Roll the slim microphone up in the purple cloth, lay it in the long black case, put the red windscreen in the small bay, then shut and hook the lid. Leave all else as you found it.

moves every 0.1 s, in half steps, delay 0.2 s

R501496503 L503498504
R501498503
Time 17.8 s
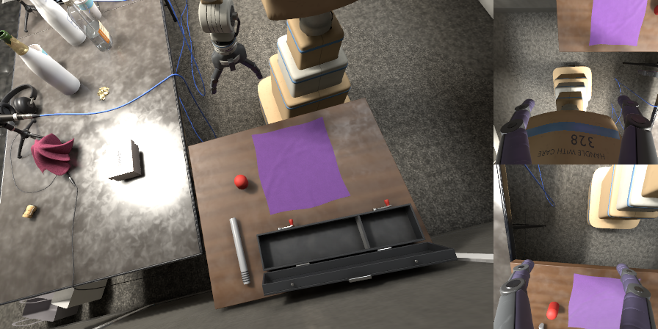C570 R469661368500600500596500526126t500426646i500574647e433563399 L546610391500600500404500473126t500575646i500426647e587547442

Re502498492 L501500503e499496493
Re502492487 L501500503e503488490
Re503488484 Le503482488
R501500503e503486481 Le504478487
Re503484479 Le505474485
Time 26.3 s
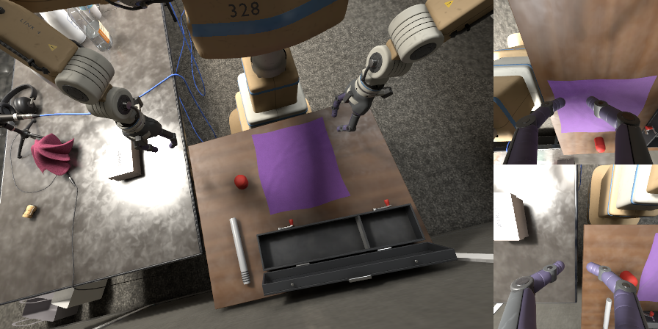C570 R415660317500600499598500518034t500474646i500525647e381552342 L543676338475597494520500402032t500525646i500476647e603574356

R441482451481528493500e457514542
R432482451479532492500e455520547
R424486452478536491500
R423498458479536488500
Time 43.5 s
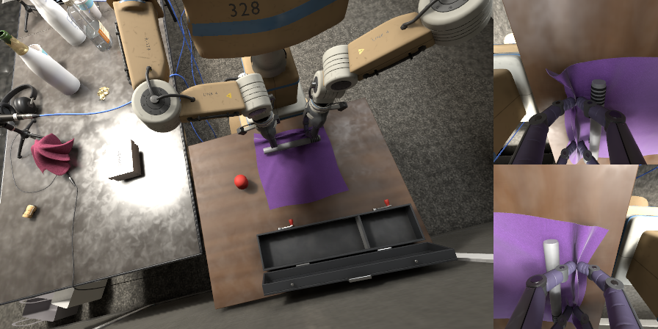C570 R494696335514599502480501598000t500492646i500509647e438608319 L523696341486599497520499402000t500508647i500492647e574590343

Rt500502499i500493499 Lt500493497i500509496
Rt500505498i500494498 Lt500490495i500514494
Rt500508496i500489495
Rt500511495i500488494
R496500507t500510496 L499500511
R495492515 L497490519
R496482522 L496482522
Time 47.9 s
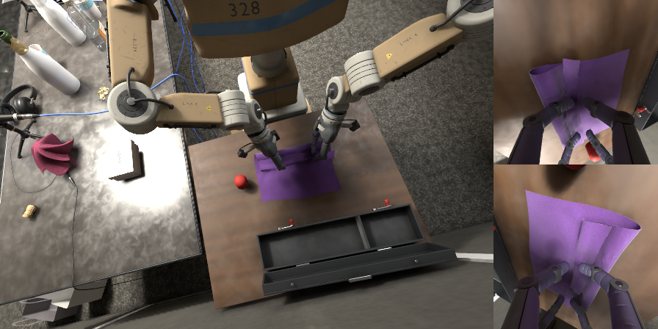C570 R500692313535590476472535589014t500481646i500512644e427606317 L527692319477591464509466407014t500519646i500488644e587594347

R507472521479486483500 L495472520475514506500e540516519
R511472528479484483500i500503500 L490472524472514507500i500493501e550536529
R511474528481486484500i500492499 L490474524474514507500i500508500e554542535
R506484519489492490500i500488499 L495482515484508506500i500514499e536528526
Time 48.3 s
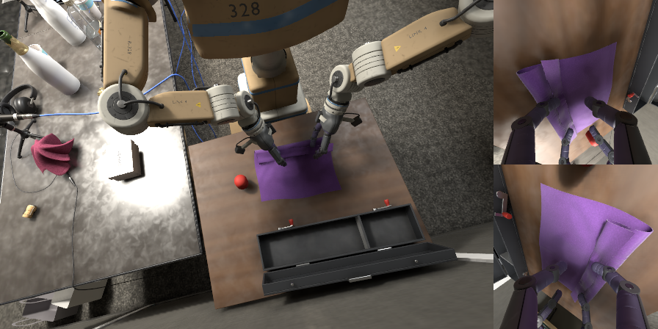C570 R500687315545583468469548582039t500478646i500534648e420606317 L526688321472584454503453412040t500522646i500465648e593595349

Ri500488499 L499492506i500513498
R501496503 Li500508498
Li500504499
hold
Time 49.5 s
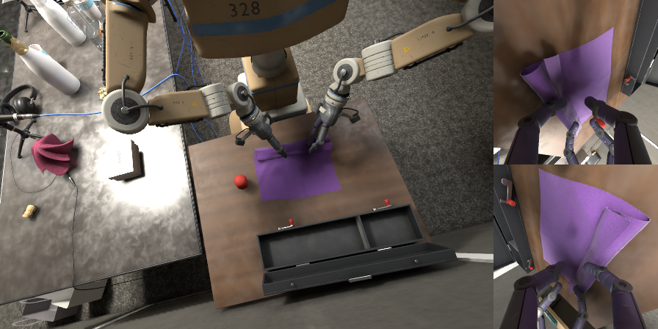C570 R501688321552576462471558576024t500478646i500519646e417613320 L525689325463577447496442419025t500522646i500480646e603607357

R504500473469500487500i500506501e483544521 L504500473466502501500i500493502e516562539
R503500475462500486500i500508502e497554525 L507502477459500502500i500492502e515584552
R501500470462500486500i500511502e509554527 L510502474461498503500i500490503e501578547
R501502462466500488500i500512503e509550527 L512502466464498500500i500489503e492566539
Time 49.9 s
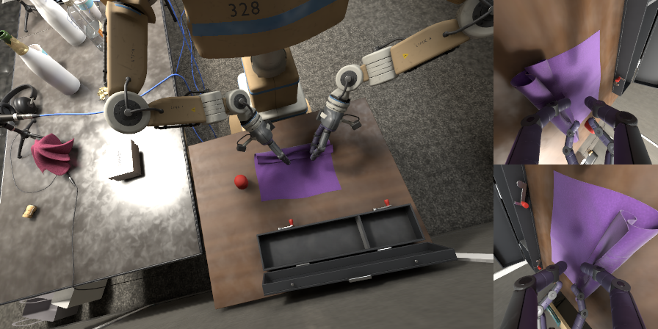C570 R503689315556568452474569568019t500478646i500514645e414617322 L525689318462568438495431428020t500522646i500485645e605613361

R501504456478500491500i500512502e499534520 L511506459478498500500i500489503e493540523
R502506459i500512502e489520514 L508510461i500489502
R502490474i500512501e481512511 L505510476496500500500i500490501
R500476496502500501500i500509501e479502506
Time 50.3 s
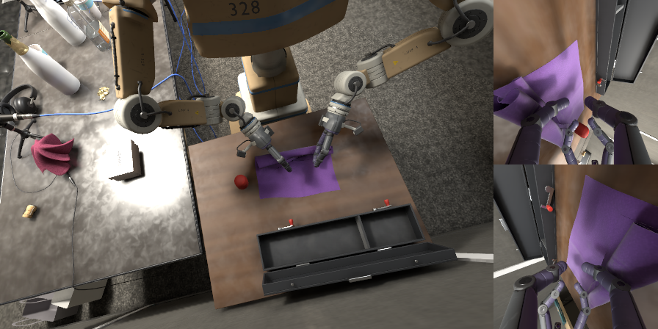C570 R504688307560552440480583552023t500478646i500518646e415625326 L527688311462553424497417444024t500522646i500482647e605625369

R499476515515500505500e478484496 Li500491500
R500484527529500510500i500496499 Li500490500
R500492531536500513500i500493499
R496500531539500517500i500493499 Li500490500
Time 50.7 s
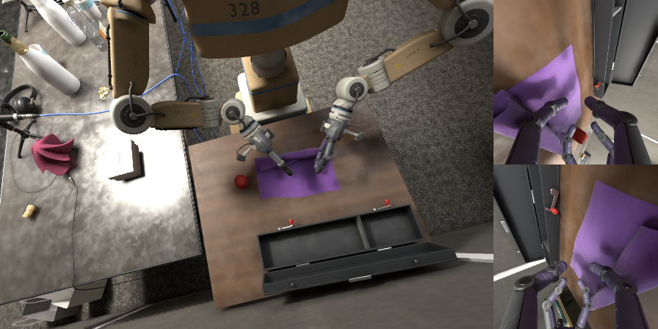C570 R504685305559556442478580556034t500478646i500529648e410624327 L528689307462553424497417444025t500522646i500480648e605624368

R491506527534500517500
R492518516522500511500 Li500491500
R496524507 L500504504
R500514504 L500488504i500491500
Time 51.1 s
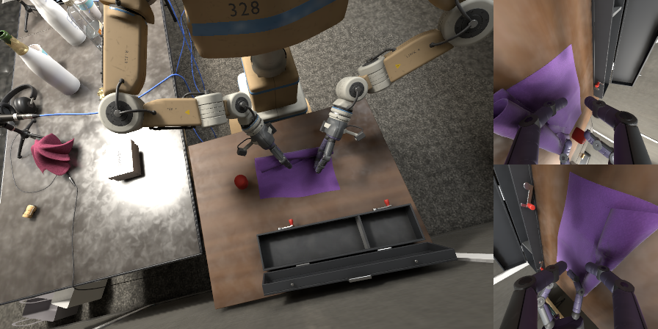C570 R503686312553574459472561574027t500478646i500522647e411620324 L528688307462553424497417444026t500522646i500479647e605624368

L499474506502502501500
L493474519521502502500i500496499
Ri500503501 L488484534538502499500i500505500
L488494539547500499500i500507500
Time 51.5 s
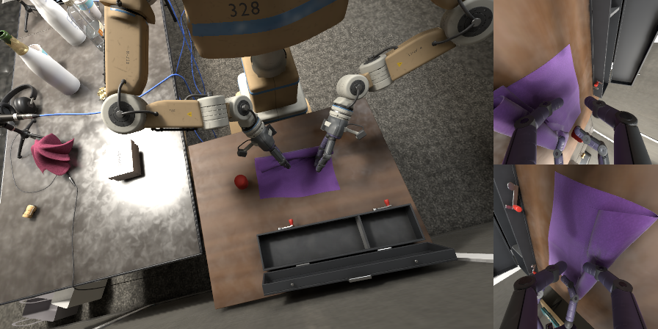C570 R503689312552577462471557576024t500478646i500519646e411621324 L528686308462554425497418443033t500522646i500472647e606622368

Ri500504501 L495504533544500497500i500507500
L501520521527500495500
R499500497498500499500 L502528505
R503502481494500499500i500504501 L503520484498500499500
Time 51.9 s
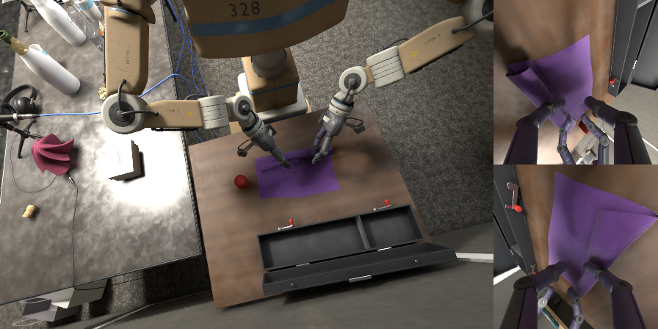C570 R503689312552577462471557576024t500478646i500519646e411621324 L526686315462574445496439421028t500522646i500477647e606612362

R505502467487500496500i500505501 L507508468487500500500
R508502466472500489500i500506502e481528520 L505504467470500501500i500496501
R507502468460500483500e475552537 L506502470456500503500i500493502
R500502469457500483500i500508502e485554539 L508502470454498502500i500491502
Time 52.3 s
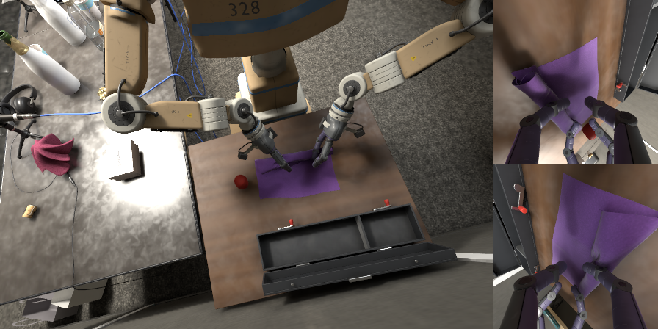C570 R503689309553574459471561574023t500478646i500518646e411621325 L527689312463575445495439421021t500522646i500484645e605613362

R498500463462502486500i500508502e501542530 L511500468460498500500i500491502
R500502458476502490500e509522513 L511504463473500500500i500491502
R502508459i500506501e511506501 L510510461i500491502
R501508471 L508510475i500491501
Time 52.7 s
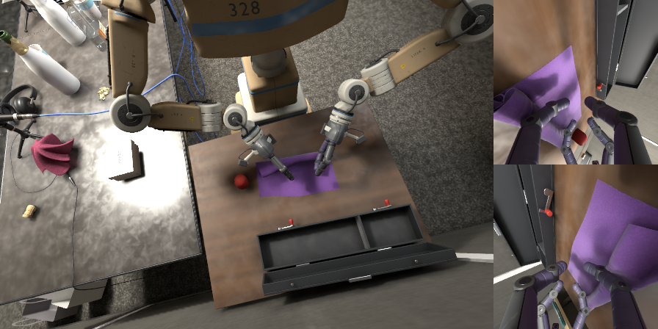C570 R505688301560555442479581555026t500478646i500521647e408630331 L528689304462555426497419441023t500522646i500483646e605622367

Ri500505499 L504506493
R499496502496500498500i500502499
Ri500500499 Li500498500
Li500500499
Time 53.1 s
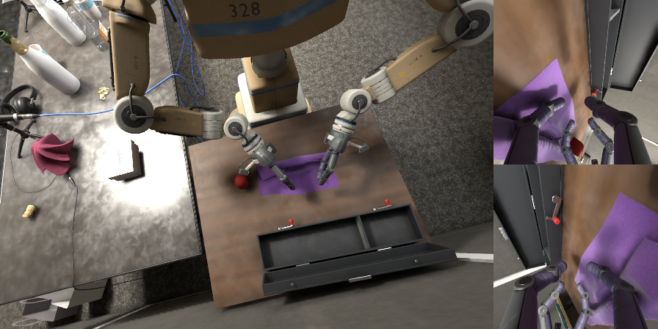C570 R505689294560552439480583552030t500478646i500525648e409631331 L529690298462552424497417445030t500522646i500475648e604623366

R500498500i500499499 Li500502499
Ri500498499 Li500502499
R499490502i500498500 Li500502500
R501472503i500498500 Li500503500
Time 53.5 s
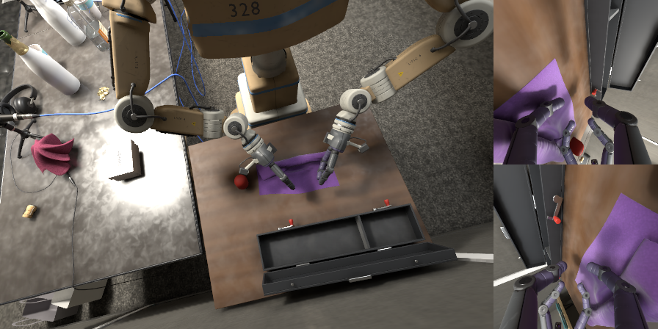C570 R505689295560551439480584551030t500478646i500525647e409631331 L529690298462551423497416445031t500522646i500475647e603623366

R500466513507500504500i500498500
R498478537528500511500i500498500 Li500502500
R496490554543498517500
R492500556547498518500
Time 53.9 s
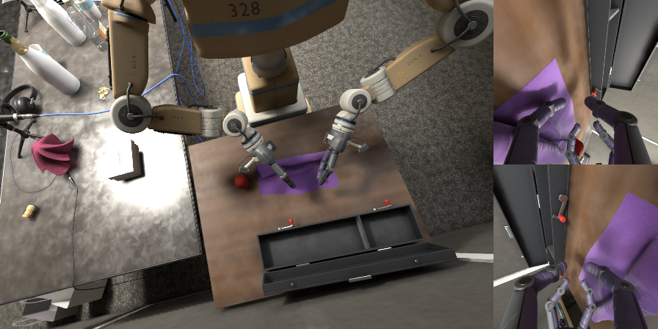C570 R505685296560553440480583553028t500478646i500522646e408629330 L529690298462551423497416446028t500522646i500478647e603623366

R487508545539500517500
R490520524520500510500
R498520508507500504500 L499488502
R498512504 L498472504
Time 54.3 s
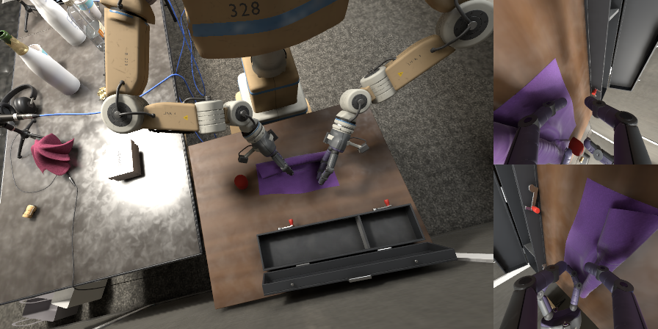C570 R504686307553575460471560574026t500478646i500521646e409624327 L529690298462551423497416446027t500522646i500479647e603624366

L496466513509500500500
L490474533530500499500
Ri500504501 L487486549546500498500e507440472
L488496556550500498500e493442465
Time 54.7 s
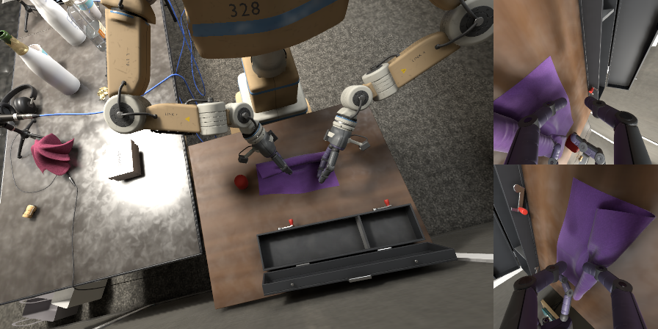C570 R504689308552577462470558576024t500478646i500518646e410625327 L529686300461553425497417444027t500522646i500479647e605621366

L492508547542498496500e485464471
Ri500505502 L498522528524500496500
R501500494497500501500i500506502 L501526503507500499500
R504502478494500499500 L503516479496500500500
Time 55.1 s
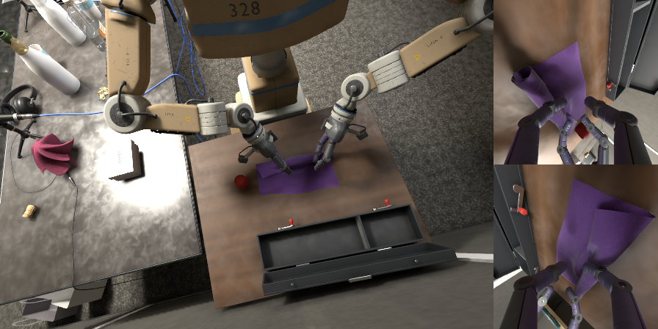C570 R503689308552577462470558576023t500478646i500518646e410625327 L527686310463575445496439421027t500522646i500479647e605611360

R508502466481500493500i500507502 L506506465482500500500
R507500463465500485500i500508502 L507502463463500502500
R504502464456500481500e479542534 L508502466453500501500i500494501
R501504462457500483500i500512502e492544534 L512504466455500500500i500491502
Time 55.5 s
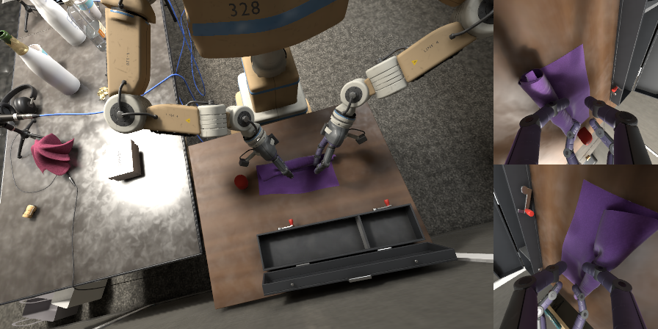C570 R505688303553573458472562573022t500478646i500517646e410625327 L527689307463573443496437422022t500522646i500483646e604613361

R499504462468502489500e506526519 L513504464466498501500i500489503
R502508459481502493500i500512502 L512508461i500488503
R503508466 L509510469i500487503
R500508482i500513502 L505510485496500498500i500487502
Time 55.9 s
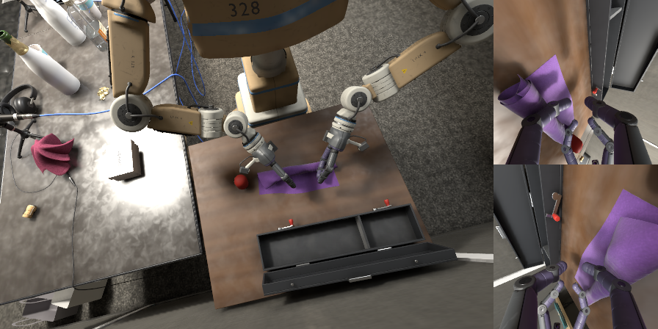C570 R506688295560554441479582554023t500478646i500517646e408631332 L529688298462554425497418443020t500522646i500485645e604621365

Li500488501
R497508501 L503508504
Li500489500
Ri500509500
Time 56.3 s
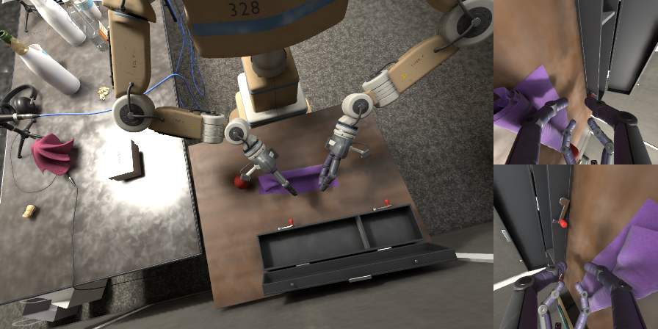C570 R506688290560552440480583552026t500478646i500521648e409631331 L530688294462553424497417444025t500522646i500480647e603621364

R497500501
R497482501
R499474511507500504500 Li500491500
R499480524527500509500i500502499
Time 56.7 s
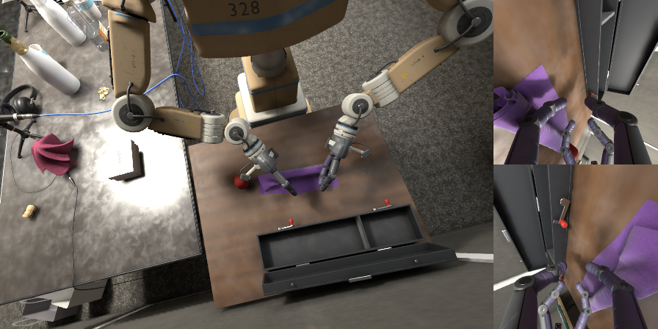C570 R506687290560552440480583552030t500478646i500525648e409631331 L530688293463553424497417444027t500522646i500479647e603621364

R499490530539502515500i500494499
R498500532547502518500i500492499 Li500491500
R496508527537502516500
R495518515520502510500i500496500
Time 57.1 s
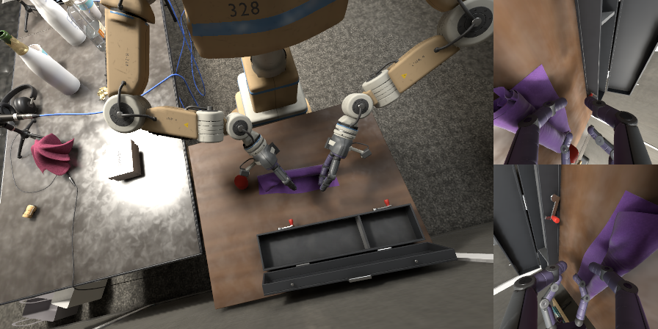C570 R506685294556565449476572565033t500478646i500528647e408627328 L530688293463553424497417444027t500522646i500479647e603621364

R497518505 L502502505
Ri500499500 L502484505
L498474508506502501500
Ri500505501 L493478519527504500500i500498500
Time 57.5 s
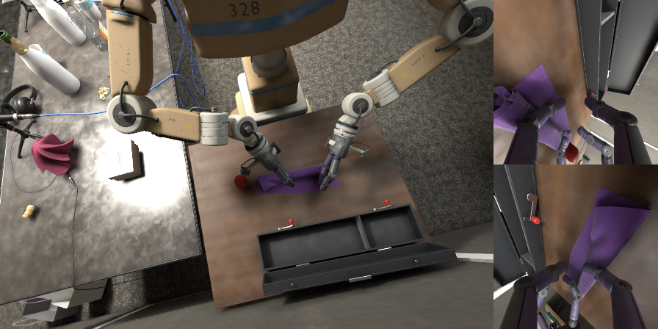C570 R505688298551577461472558577023t500478646i500517646e412625327 L530688294463553424497417444029t500522646i500476647e603621364

R499500502i500506502 L490490529543504499500i500506500e499442470
Ri500507502 L492498530548504497500i500508500
Ri500508502 L497508525539502497500
Ri500508502 L499524515521500497500
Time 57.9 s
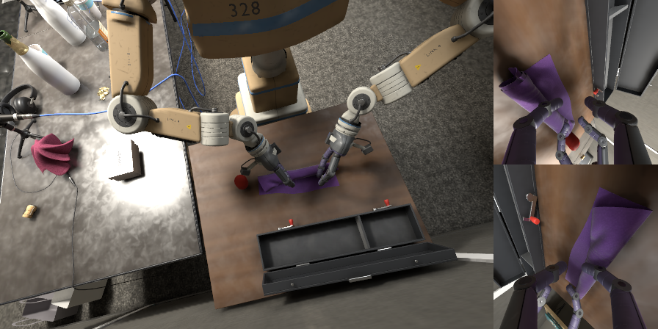C570 R505688298551577461472557577022t500478646i500517645e412625327 L529685298461569438495432427031t500522646i500474647e605613361

R501502494i500509502 L501524498
R502504477496500498500i500510502 L503514479498500499500
R505504467485500495500 L506506470487500500500
R504502469469500490500i500511502 L505502467468500502500
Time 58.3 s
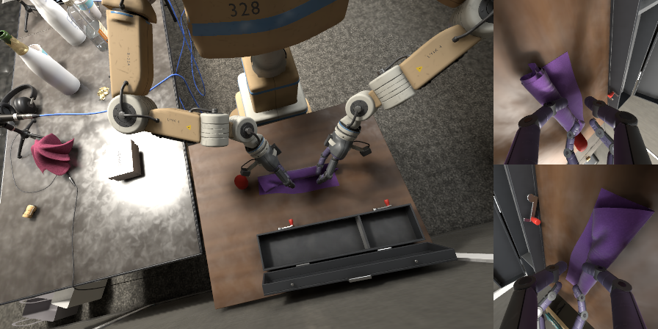C570 R505688296551577461472558577023t500478646i500518646e413625326 L529689300462577448494442418024t500522646i500481646e602610358

R502500472459500484500i500511503 L505500471454500502500i500494502
R502502474453500482500i500511503 L508500475450500502500i500492502
R499502470461500485500i500511502 L511502472459498502500i500491502
R499506466 L511508468477498502500i500490502
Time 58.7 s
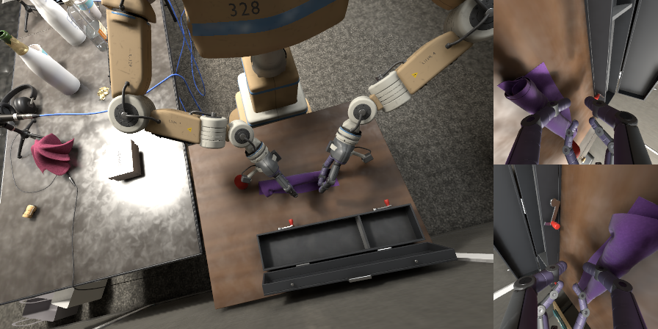C570 R507688289557562446478575562025t500478646i500520647e410628329 L529688292461562432495425434021t500522646i500485646e602615360

R499512470i500510501 L507510472i500489502
R498510486496500500500i500510501 L503508488i500488502
Li500488501
L503508504i500489501
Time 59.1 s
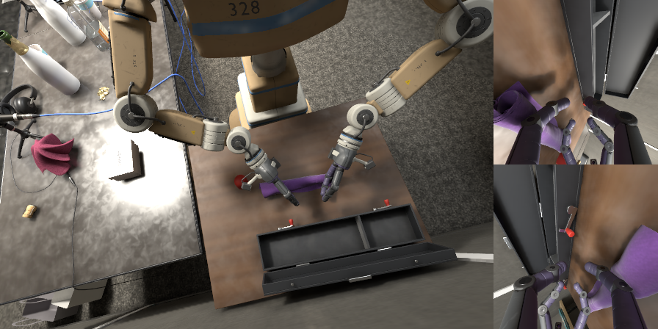C570 R507687282559552439481583553028t500478646i500522648e411630330 L531688285460552424496417444023t500522646i500483647e601620362

Ri500507500 Li500489501
Ri500506500 L503510504
hold
R496508503i500505499 Li500490500
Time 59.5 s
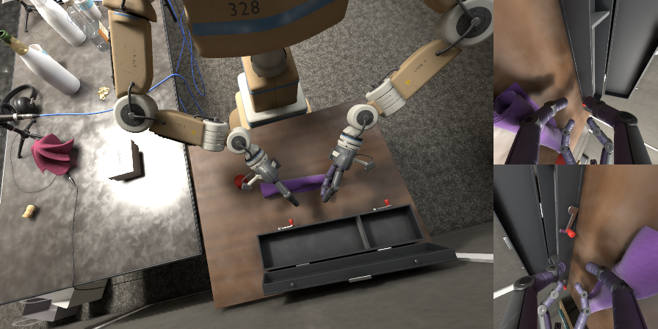C570 R507687282559552439481583552028t500478646i500523648e411630330 L531688285461552424497417444025t500522646i500480647e600620362

R496504503
R496488503
R498474504500500500500i500506500 Li500490501
R498478517520502505500i500504500 Li500490501
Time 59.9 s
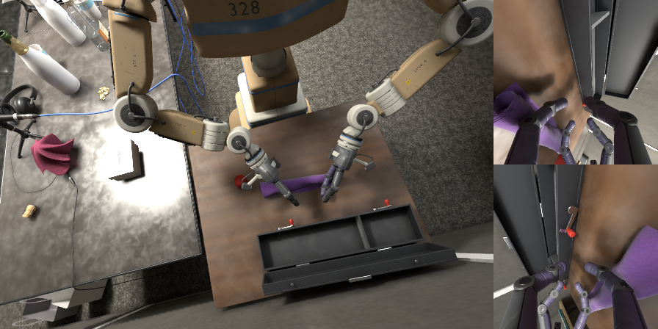C570 R507687282559552439481583552027t500478646i500522647e411630330 L531688285461552425497417444026t500522646i500480646e600620362

R499488530536504513500i500498500
R496498536543504517500i500495500
R495506533543504517500i500495500
R497516521528502511500i500496500
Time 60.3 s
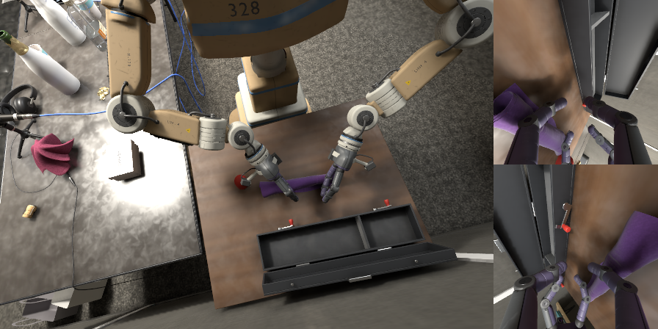C570 R507684286555566448477571566031t500478646i500526647e411627328 L531688285461552425496417444027t500522646i500479647e601620362

R498520508 L501506507
R498512504 L501490507
R498504504 L501476507501502498500
Ri500504501 L497476514519502498500
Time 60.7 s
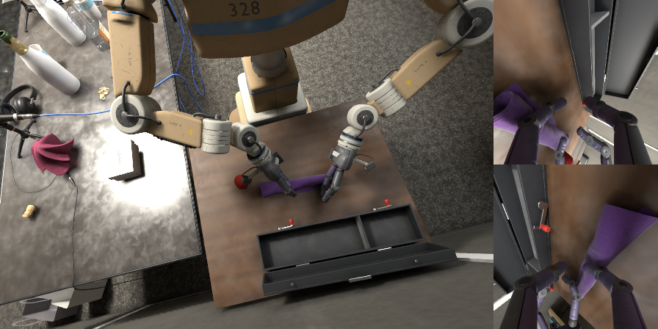C570 R506688290550577459474558578023t500478646i500518646e415625326 L531688285461553425496417444028t500522646i500477647e601620362

L492486525538504499500i500503500e502444474
Ri500506502 L491496531546506496500i500507499
Ri500506502 L492504530545504495500i500508499
Ri500507502 L497518521529502496500
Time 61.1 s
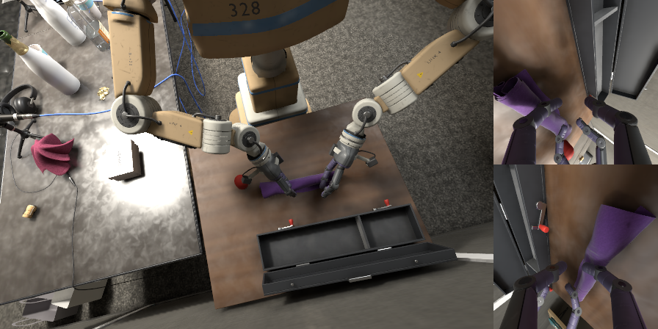C570 R506689290549577459474558578023t500478646i500517646e415625326 L530685289460566437494429430033t500522646i500472647e603612359

R501500498i500508502 L499524506
R503502484498500499500 L503520486500500500500
R504504469491500496500i500508502 L505510471493500501500
R503502466475500492500i500509502e490508506 L505504467474500503500i500496502
